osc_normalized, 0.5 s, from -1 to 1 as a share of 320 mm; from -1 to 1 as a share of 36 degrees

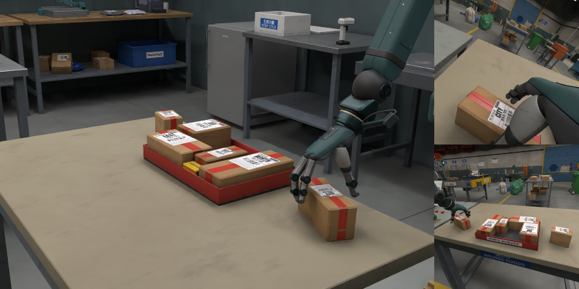R 118 576 924, -22 11 -97, 45 89 0, 96, tips 15 -14 122, 21 102 125, 4 100 125. Base. Camera -496 1376 1358, 73 -61 -32, -64 -77 1

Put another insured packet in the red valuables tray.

[-0.001, 0.002, -0.002, 0.000, 0.000, 0.000, -0.51, 0.000, 0.041, 0.005, 0.000, -0.021, 0.000, 0.000, -0.022, 0.000, 0.000, 0.000, 0.000]
